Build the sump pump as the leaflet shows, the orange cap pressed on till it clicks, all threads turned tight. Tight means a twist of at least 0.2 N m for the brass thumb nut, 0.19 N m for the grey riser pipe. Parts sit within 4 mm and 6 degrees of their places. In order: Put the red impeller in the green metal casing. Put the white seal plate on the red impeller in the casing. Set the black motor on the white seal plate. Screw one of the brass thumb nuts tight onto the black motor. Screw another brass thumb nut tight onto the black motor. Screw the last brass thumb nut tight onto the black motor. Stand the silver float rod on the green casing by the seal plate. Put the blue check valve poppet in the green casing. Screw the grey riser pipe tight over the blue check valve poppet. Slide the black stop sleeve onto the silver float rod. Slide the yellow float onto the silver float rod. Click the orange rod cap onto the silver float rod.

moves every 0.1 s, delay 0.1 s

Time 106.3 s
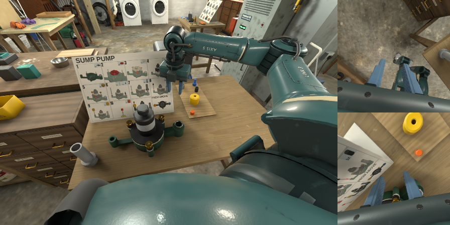C547 R508585368502600509594501467040e577537338 L377557249500600500567500574036e377530178 E469547

R527486548505486499500e508495496
R527486548505486499500
R526485548506485499500
R520485550506485500500
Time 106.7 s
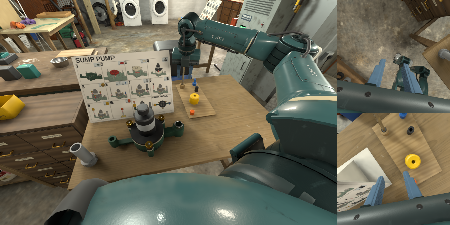C547 R519579389501599517599501487040e580535337 L377557249500600500567500574036e377530178 E469547

R513485553506485500500
R501486553506485500500
R493488551506486500500
R490497539505488500500
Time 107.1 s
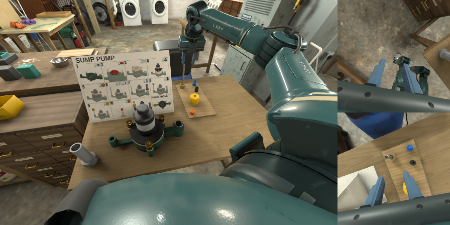C547 R524572411496597524600501510040e574533339 L377557249500600500567500574036e377530178 E469547

R492505525504491500500
R496505512503495500500
R498502504
hold
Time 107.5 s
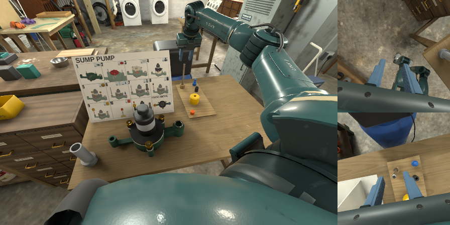C547 R521573420493596528598501520040e564533342 L377557249500600500567500574036e377530178 E469547

hold
R498511500501499501500
R497522500
R498529500
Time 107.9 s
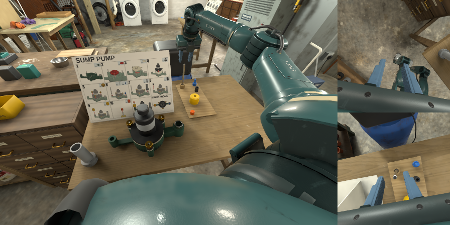C547 R521576420492595529598501521040e565534342 L377557249500600500567500574036e377530178 E469547

R499528501
R499527500
R500526500
R500521500
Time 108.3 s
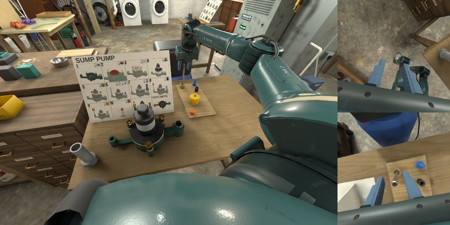C547 R520588421492595529598501521040e566539342 L377557249500600500567500574036e377530178 E469547

R500514500
R500506499
R500502499
R500500500
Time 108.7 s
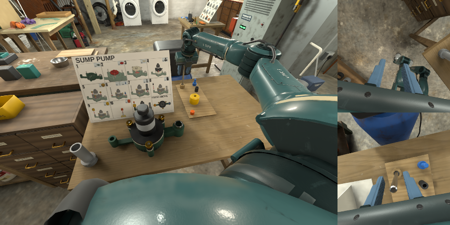C547 R520593420492595529598501521040e566541342 L377557249500600500567500574036e377530178 E469547

R500500500500500500460
hold
hold
hold
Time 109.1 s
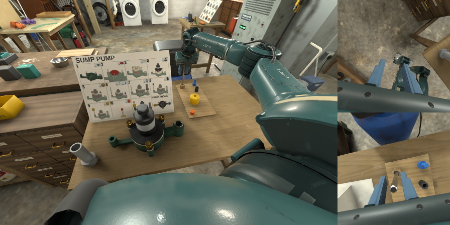C547 R520593420492595529598501521025e566541341 L377557249500600500567500574036e377530178 E469547

hold
hold
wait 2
R499498500
R500489501
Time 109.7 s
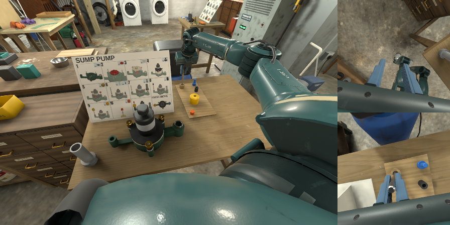C547 R520593420492595529598501521009e566541341 L377557249500600500567500574036e377530178 E469547

R500478501
R500475500
R499478499
R500487500
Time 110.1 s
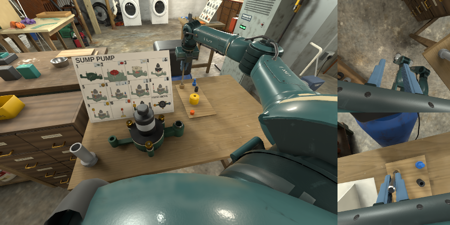C547 R520586421492595529598501521009e566538342 L377557249500600500567500574036e377530178 E469547

hold
hold
hold
R496487495
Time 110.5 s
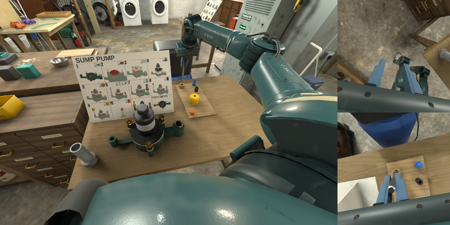C547 R520583421492595529598501521009e565537342 L377557249500600500567500574036e377530178 E469547

R492473490
R488460485
R487454483e499479499
R486450482e498476498
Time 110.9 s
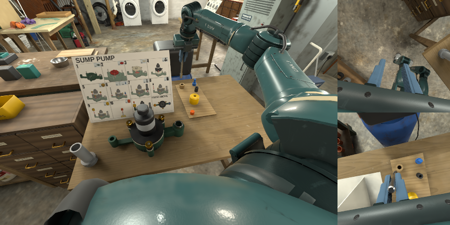C547 R516570416492595530598501521009e566533341 L377557249500600500567500574036e377530178 E469547

R486452480
R487455475
R490460468
R495469459
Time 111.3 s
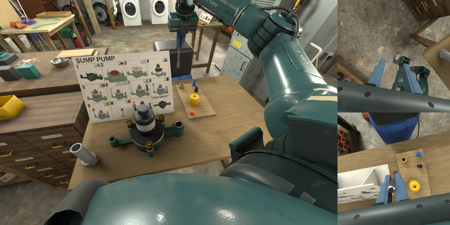C547 R511550406492595530598501522009e566525340 L377558249500600500567500574036e378530178 E469547

R500480452
R502491448499501500500
R499498447
R489500448
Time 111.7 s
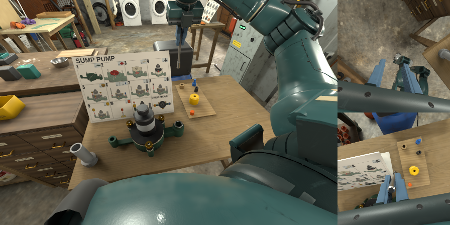C547 R511543385493595530598501521009e574522337 L377558249500600500567500574036e377530178 E469547

R479500451
R468501456e485493504
R461501462e477484504
R457500465500500500500e471480504
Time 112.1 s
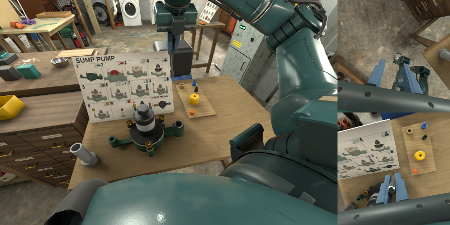C547 R500543365493595529598501521009e574521337 L377557249500600500567500574036e377530178 E469547

R456499466e466484505
R456500467e463486504
R456500467e463480499
R457500467e461479496
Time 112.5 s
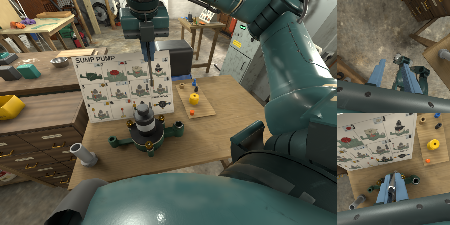C547 R482543350493595529598501521009e559513339 L377557249500600500567500574036e377530178 E469547

R457499467e458483495
R456499467
R457500467
R457504467
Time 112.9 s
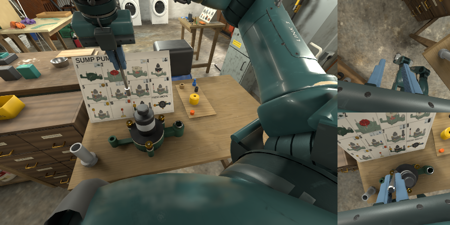C547 R463543335493595529598501521009e541506337 L377557249500600500567500574036e377530178 E469547

R458509468
R463521472
R471534477
R482545486
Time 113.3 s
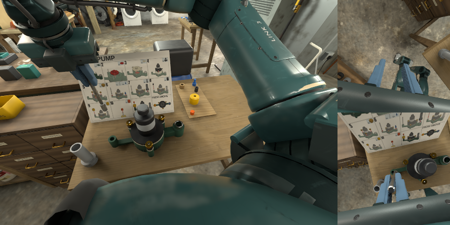C547 R446549322493595529598501521009e522505332 L377557249500600500567500574036e378530178 E469547

R491551493
R497553497
R499550499
R500540500
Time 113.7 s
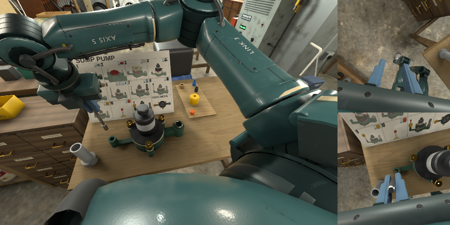C547 R442571319493596529598501521009e515514333 L377557249500600500567500574036e377530178 E469547

R501529500
R501514499
R501504500
hold
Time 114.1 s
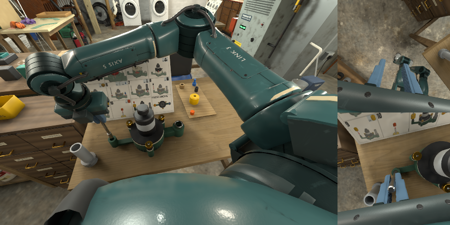C547 R442582319493596529598501521009e514521334 L377557249500600500567500574036e377530178 E469547

hold
R499502499
R499506498
R499507499
R500507500
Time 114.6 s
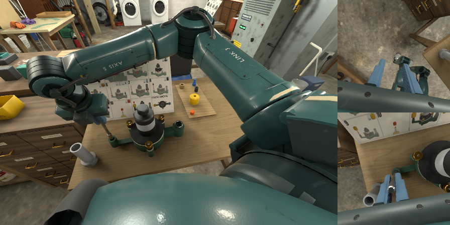C547 R442584319493596529598501520009e514522334 L377557249500600500567500574036e377530178 E469547

R500508500
R500510499
R500512500
R500514500
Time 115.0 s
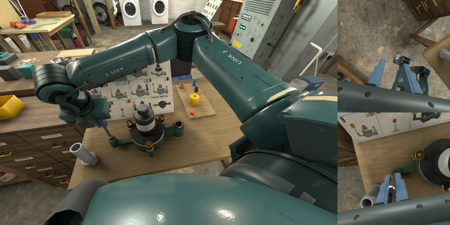C547 R442588319493596529598501521009e513524335 L377557249500600500567500574036e377530178 E469547

R500511500
R500507500
R500503500
hold
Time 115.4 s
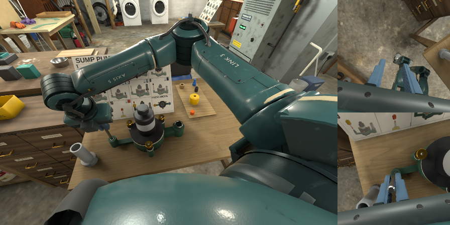C547 R442592319493596529598501520009e513526335 L377557249500600500567500574036e377530178 E469547

hold
R500501500500500500515
hold
hold
hold
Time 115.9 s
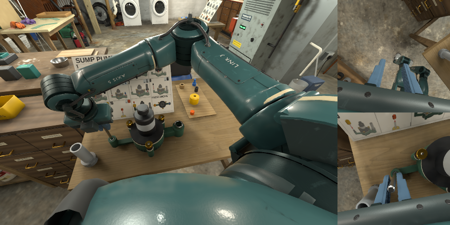C547 R442592319493596529598501520019e513526335 L377557249500600500567500574036e377530178 E469547

hold
hold
R500492500
R500479500
R500466501
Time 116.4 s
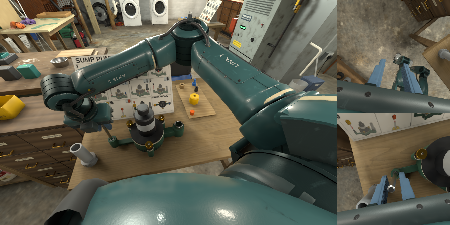C547 R442591319493596529598501520024e513526335 L377557249500600500567500574036e377530178 E469547

R500458500e504476496
R507463506500500500516
R518476516
R529489526
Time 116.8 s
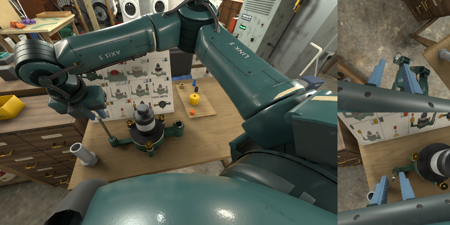C547 R443575320493595529598501521028e516517334 L377557249500600500567500574036e378530178 E469547

R537500533
R540506536
R541508536
R541508536
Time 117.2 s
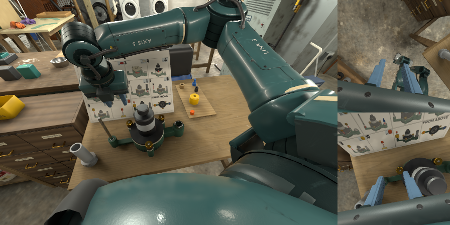C547 R458574333493595529598501521040e533518340 L377557249500600500567500574036e377530178 E469547

R540508535
R541508536
R541507536e544506497
R540507535
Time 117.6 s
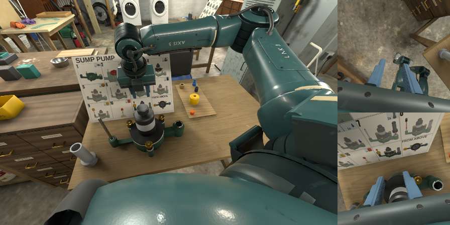C547 R475577349493595529598501521040e554522342 L377557249500600500567500574036e377530178 E469547

R539507535
R540508535499500499500
R541507536
R540507536
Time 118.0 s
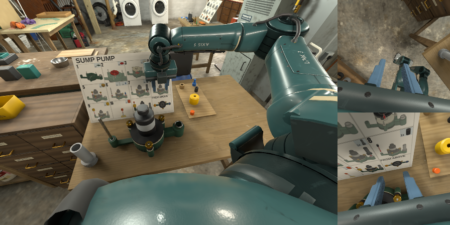C547 R493580364493596529598501521040e571526339 L377558249500600500567500574036e377530178 E469547

R541507537
R541508536
R541508536e520505490
R539507536e516502491
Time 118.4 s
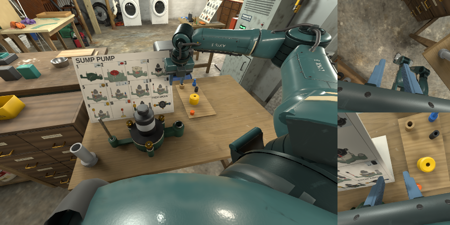C547 R510584380493596528598501521040e583530335 L377558249500600500567500574036e377530178 E469547

R537506538500500500500
R535507540
R532507543
R529507546
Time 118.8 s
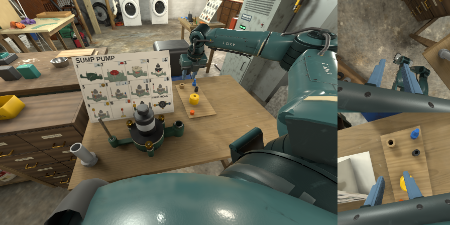C547 R526586397493596528598501521040e587532332 L377557249500600500567500574036e377530178 E469547

R524507547
R520509546
R517513545
R513517535
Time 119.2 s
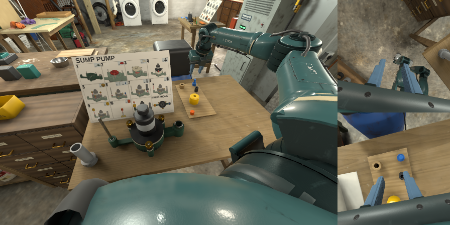C547 R538590417493596528598501521040e579534337 L377557249500600500567500574036e377530178 E469547

R506521520
R502519508
R499511502
R499503500
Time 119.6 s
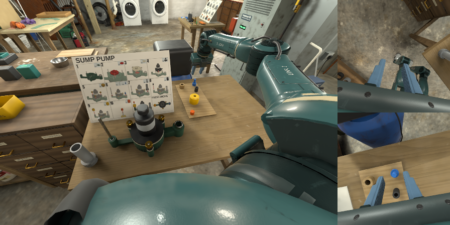C547 R542598427493596528598501521040e569539341 L377557249500600500567500574036e377530178 E469547

hold
hold
R499509500
R498519499
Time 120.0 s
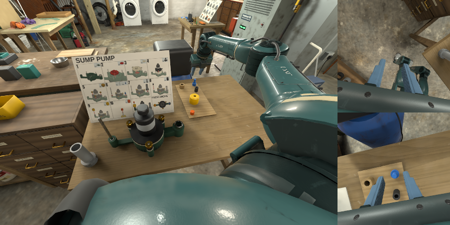C547 R541599427493596529598501521040e569539341 L377557249500600500567500574036e377530178 E469547

R498522499
R499520500
R500515500
R500511500
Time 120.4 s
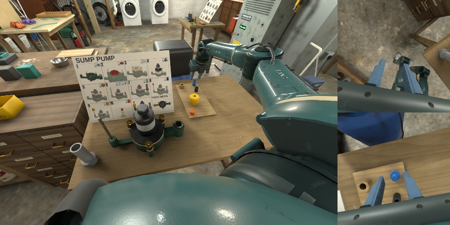C547 R541607427493596528598501520040e568543341 L377557249500600500567500574036e377530178 E469547

R500505500
hold
R500500500
R500500500500500500460
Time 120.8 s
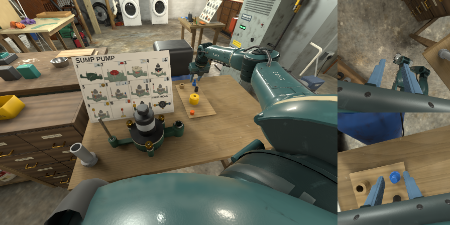C547 R541610427493596529598501521040e567544341 L377557249500600500567500574036e377530178 E469547

R500500500
hold
hold
hold
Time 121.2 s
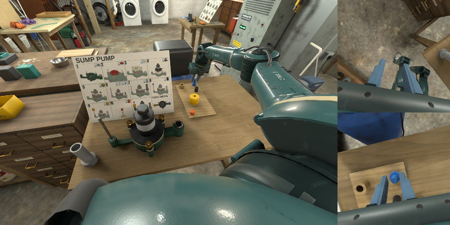C547 R541610427493596529598501521021e567544341 L377557249500600500567500574036e377530178 E469547

hold
R500499500
R500493500
R500487500
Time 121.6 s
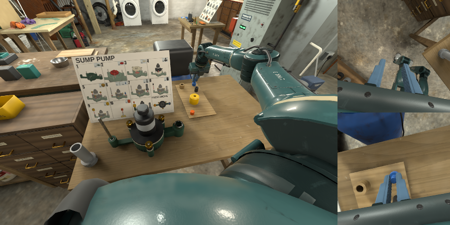C547 R541610427493596529598501521012e567544341 L377557249500600500567500574036e377530178 E469547

R500485500
R500487500
R500492500
hold
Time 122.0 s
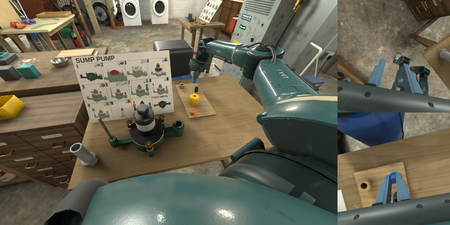C547 R541604427493596529598501521012e569541341 L377557249500600500567500574036e377530178 E469547

hold
hold
R496493489500495500500
R491485477500490500500
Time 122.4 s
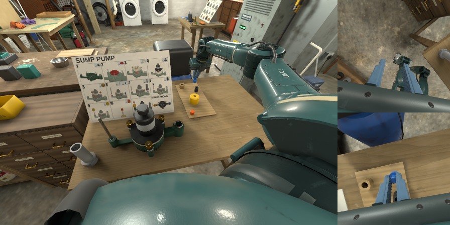C547 R541603427493596528598501521012e569541341 L377557249500600500567500574036e377530178 E469547

R489481466500486500500e534485487 Le500500500
R486482459499483500500
R484485454499482500500
R484489453499482500500
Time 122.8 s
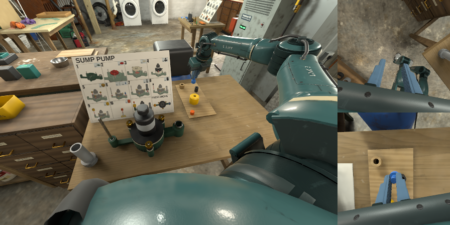C547 R535595411487595527591500543012e582536335 L377557249500600500567500574036e377530178 E469547

R484493453499481501500
R483496451499481501500
R482497450499481500500
R483498450499482500500
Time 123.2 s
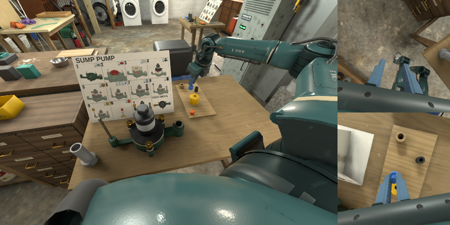C547 R528593390480595522576500565012e594535328 L377557249500600500567500574036e377530178 E469547

R483499450499482500500
R483499450499482500500
R483498450499481500500
R483498449499481501500
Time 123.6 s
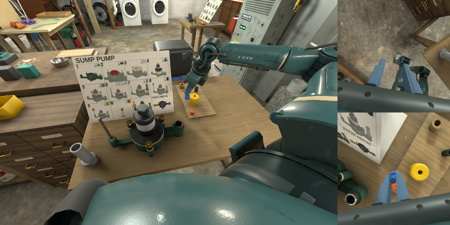C547 R521592369475596516556500583012e600536323 L377557249500600500567500574036e377530178 E469547

R483498449499481501500
R483498450499482500500
R484498452500482500500
R485500454500483500500e498497501
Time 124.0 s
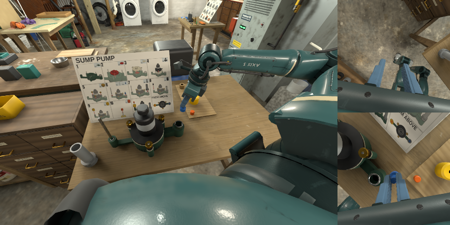C547 R514591347472595509531500595012e602537321 L377557249500600500567500574036e377530178 E469547

R489505465499485501500e497497502
R493509479499489501500
R497508490499493500500
R499503497
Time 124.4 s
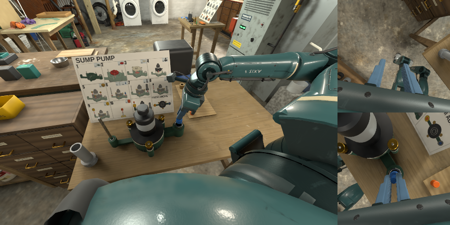C547 R510593334470595503511501599012e601536322 L377557249500600500567500574036e377530178 E469547

hold
hold
R500503501501501500500
R500506502
R500507501501500500500
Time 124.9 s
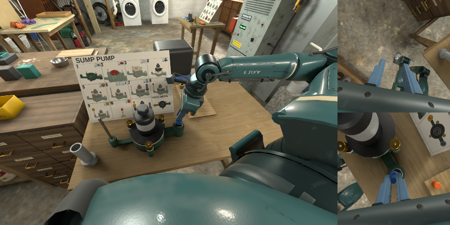C547 R510594334470595503511500599012e601536322 L377557249500600500567500574036e377530178 E469547

R500507500
R500509500
R500510500
R500513500
